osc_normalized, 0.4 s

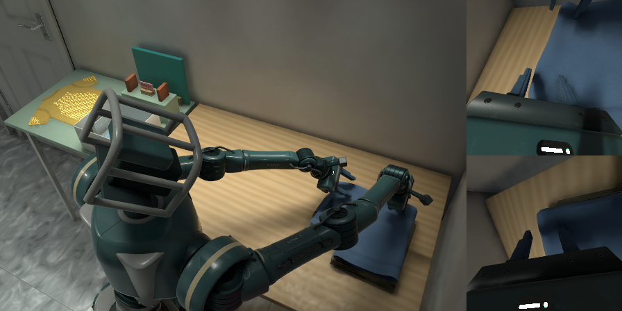R 731 -342 874, 44 -11 -89, -88 -25 -40, 50. L 679 -170 879, 54 -52 -67, -84 -36 -40, 50. Base. Camera -228 -596 1958, 49 53 -69, 69 -72 -6

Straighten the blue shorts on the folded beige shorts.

[-0.060, 0.017, 0.163, -0.003, 0.017, -0.001, 0.09, -0.072, 0.051, 0.154, 0.006, 0.014, -0.001, 0.08, 0.000, 0.000, 0.000]
